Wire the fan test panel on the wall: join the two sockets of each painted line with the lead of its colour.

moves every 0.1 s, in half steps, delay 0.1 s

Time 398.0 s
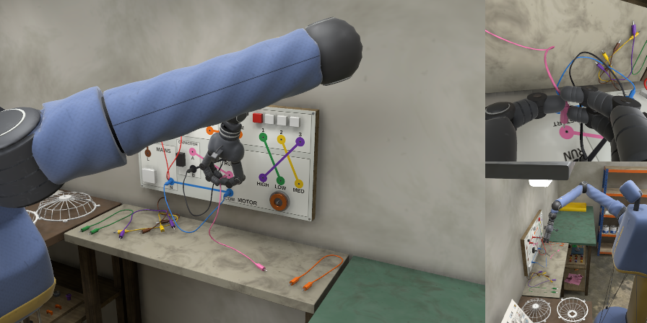C517 R480624602480592534414467540000t500487658i515502659m485512660e536515475

R496498500t500516490i500488493m500484492
Rt500514492i500491494m500487493
Rt500512493i500492495m500488494
hold
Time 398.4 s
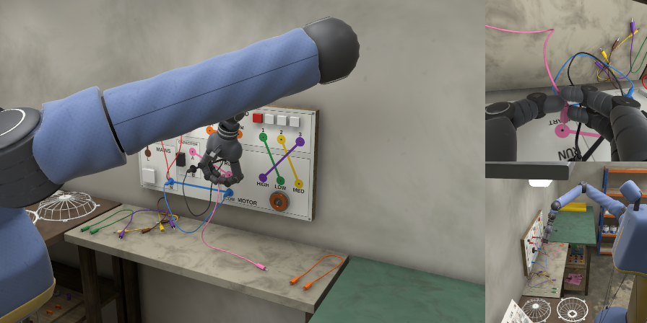C517 R479623603481592534415467540000t500487659i515501659m485512661e536515477

hold
hold
hold
hold
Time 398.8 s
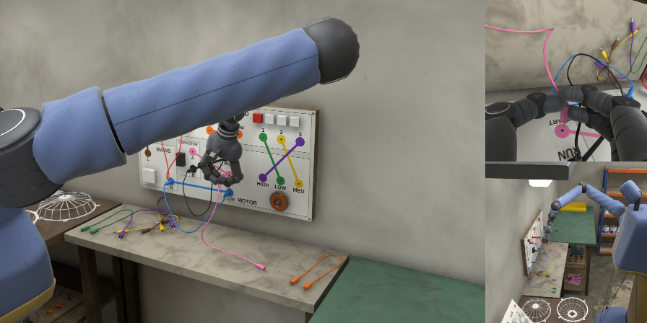C517 R479623603481592534415467540000t500487659i515501659m485512661e536515477

hold
hold
R500500510500504502500
R502504520500508502500
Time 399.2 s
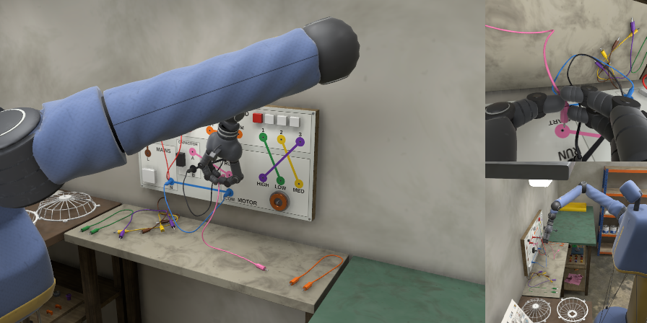C517 R479623603481592534415467540000t500487659i515501659m485512661e536515477

R502508526498512504500
R503506528498512504500
R502506522
R500506514500502500500
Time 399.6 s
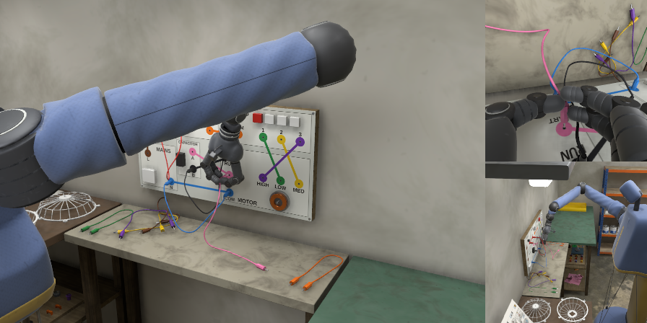C517 R480625609481592534419465547000t500487659i515501659m485512661e535517481

R500504508
R500502508
R500500508
R500498506
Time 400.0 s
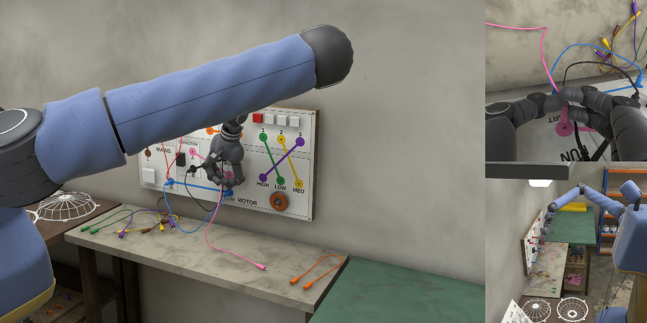C517 R481627611481592534419465548000t500487659i515501659m485512661e535518484

R500498504t500513492m500486493
Rt500516490i500489493m500485491
Rt500518488i500488492m500483490
Rt500520486i500486490m500481489
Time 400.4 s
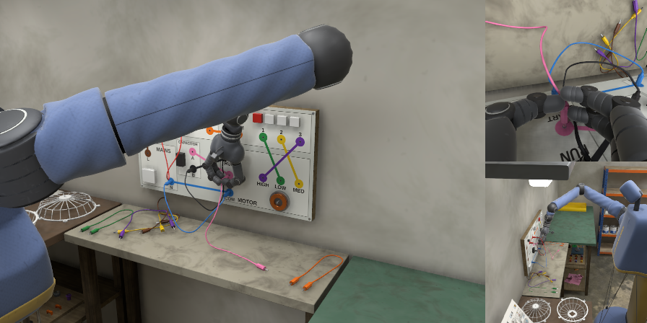C517 R481627612481592535419465548000t500487659i515501659m485512661e535518484

Rt500523483i500483488m500478487
R500492502t500524482i500482487m500477486
R502486502
R504486504e498492500
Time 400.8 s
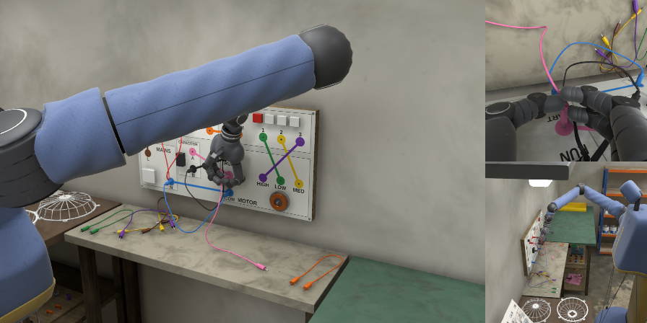C517 R481627612481592535419465548000t500487659i515501659m485512661e535518484

R506486506
R506488508
R506492512
R508494516
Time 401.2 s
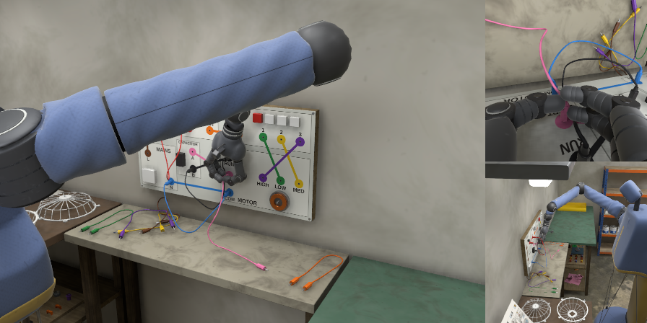C517 R483625613480592534419465548000t500487659i515501659m485512661e534517484

R508494516
R508492514
hold
hold
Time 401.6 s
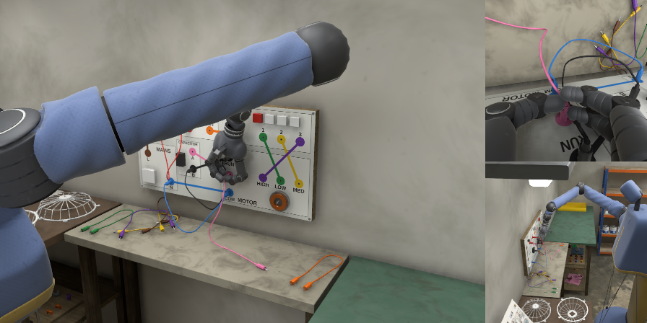C517 R483626614480592534419465548000t500487659i515501659m485512662e534517486

R502496506
R498496500t500517487i500491492m500484489
R498496500t500503496i500507498m500497495
R498496500t500492501i500518501m500507499
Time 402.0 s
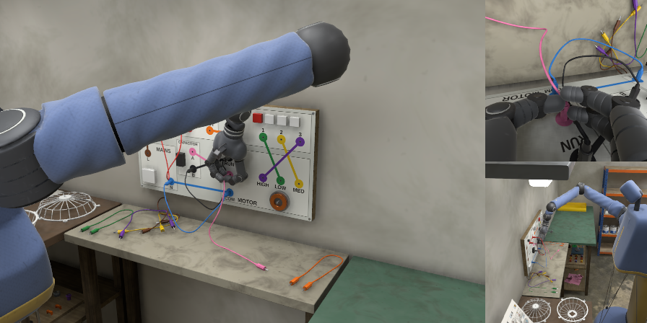C517 R483626614481592534419465548000t500487659i515501659m485512662e534517485

Rt500490501i500520502m500508499
R496494498t500490501i500516502m500508500
R492486486t500495500i500506501m500507500
R489474470t500499500i500501500
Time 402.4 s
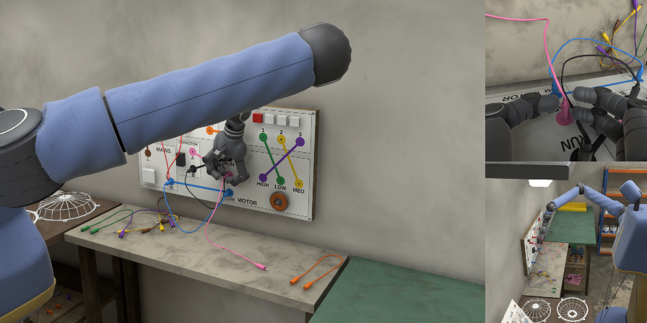C517 R483626614481592535419465548019t500478659i515520660m485520660e534517485

R479472450t500501500i500499500m500501500e511488460
R471480433500502500500m500498500e511488454
R477492432498512498500i500499500m500497500
R491506436494526498500
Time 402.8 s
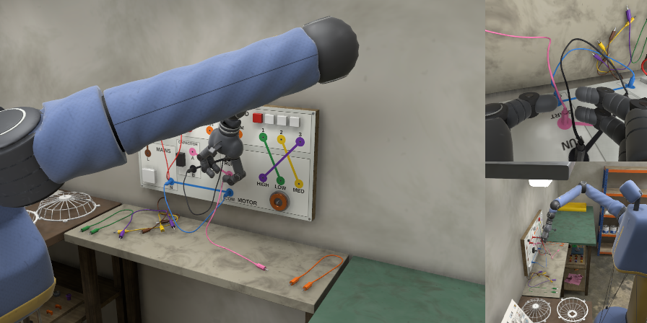C517 R479621602482592535420465549021t500478659i515521660m485522660e537514474

R511520444490540498500
R531530447486556498500
R545540439482570498500e500502502
R553546431478582500500e498500508
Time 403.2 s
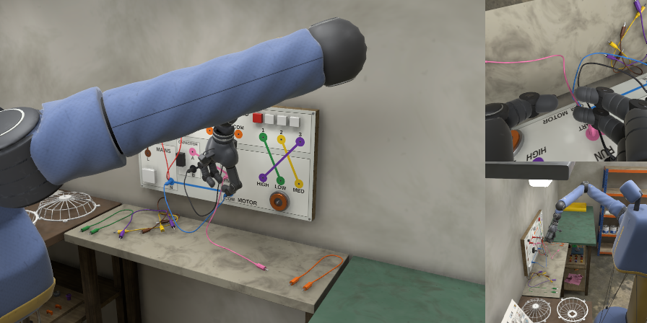C517 R483625590493594533438470572020t500478659i515521660m485521660e538515471

R557548425478588502500e500508508
R561548423478592506500e506518498
R563550423480592510500e510528488
R561550427482588512500e514536478
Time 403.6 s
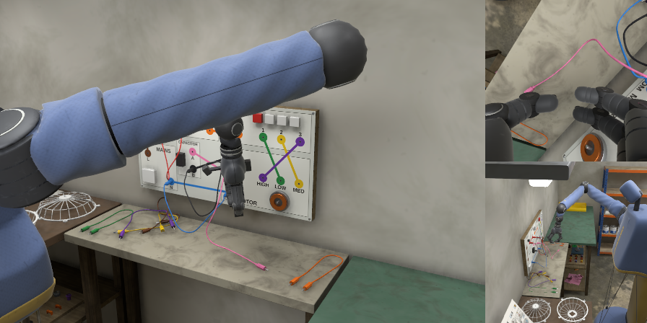C517 R498638572507599514506485599020t500478659i515521660m485521660e539518469

R553542435486578512500e517538468
R543534445490564510500e517534462
R533526459494548508500e513526466
R521516472496532506500e508522476
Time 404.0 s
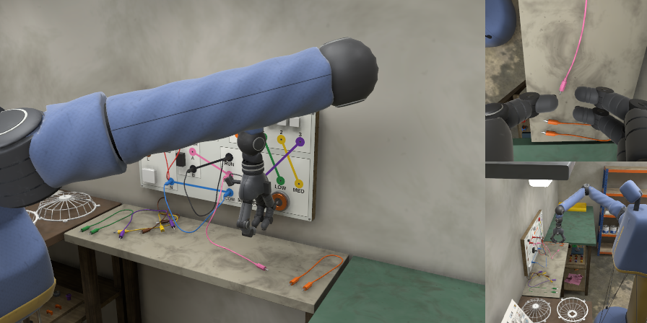C517 R509647559503600502554496584020t500478659i515521660m485521660e542524463

R508504486498516502500
hold
hold
R498498500500500500500
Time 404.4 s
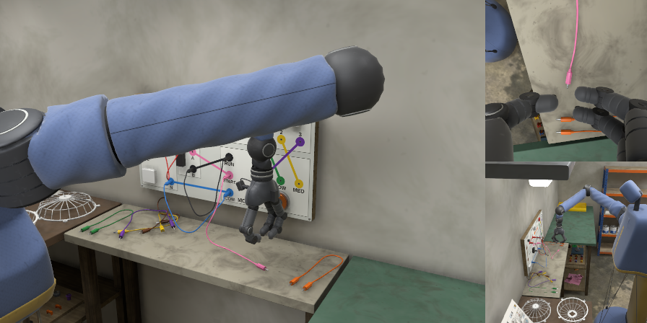C517 R512649556501600500567500575020t500478659i515521660m485521660e543526460

hold
hold
hold
R494510504
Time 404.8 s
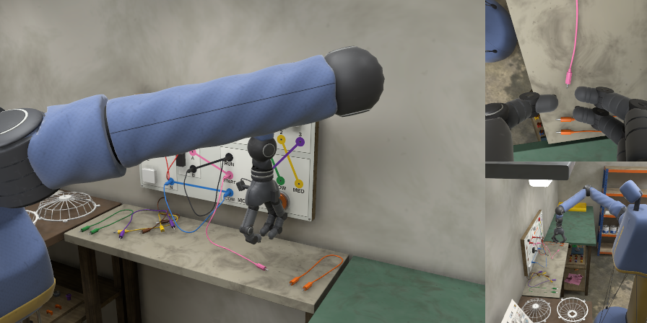C517 R512649556500600500567500575020t500478659i515521660m485521660e543526459

R490526508500498500500
R486544512500496500500
R484556516500496500500e497528536
R484564516500496500500e497528536
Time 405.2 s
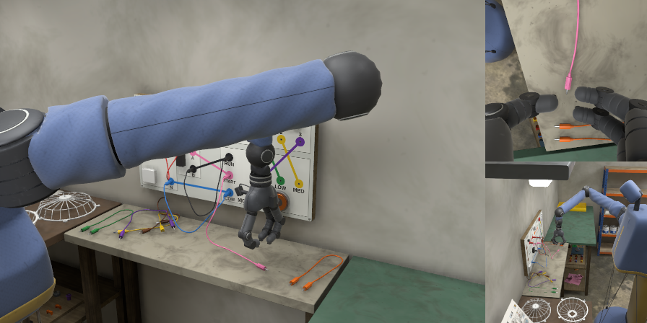C517 R510655557500600500566500575020t500478659i515521660m485521660e543529463

R486564516
R490556510500498500500
R494542504
R496528502
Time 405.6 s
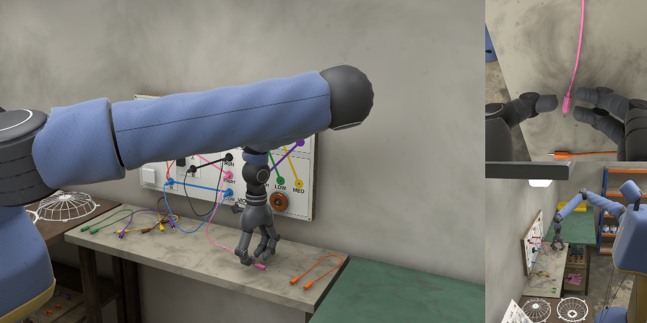C517 R508670561500600499564501577020t500478659i515521660m485521660e542536471

R496518498e504528496
R496508498
hold
hold
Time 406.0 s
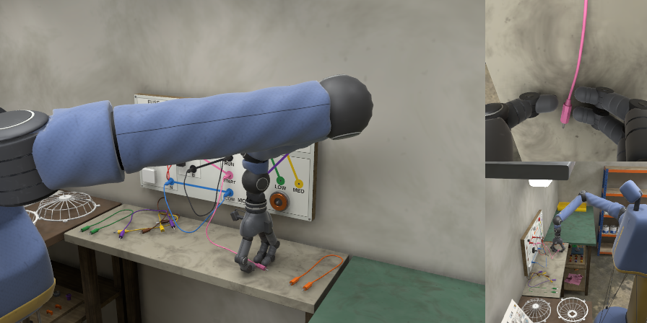C517 R508674561500600499564501577020t500478658i515520659m485520660e543540472

Rt500504501i500496501m500496501
hold
Ri500496500m500495500
Rt500503500i500495500m500495500
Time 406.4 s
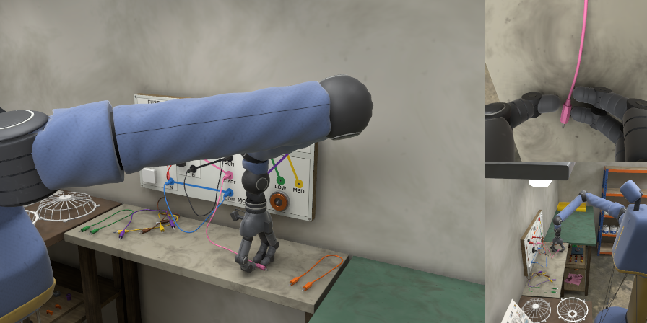C517 R508674561500600500564500577014t500481658i515517660m485517660e543540472

Rt500503500m500495500
Ri500496500m500495500
Rt500498501i500496501m500500501
Ri500496501
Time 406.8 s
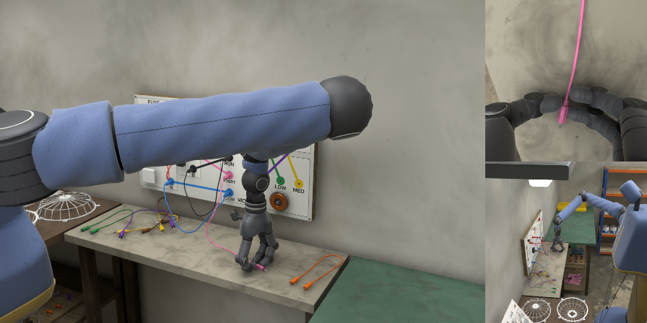C517 R508674561500600499564501577007t500483658i515513659m485513660e543540472

Ri500496500
Ri500496500
Ri500496500
Ri500496501
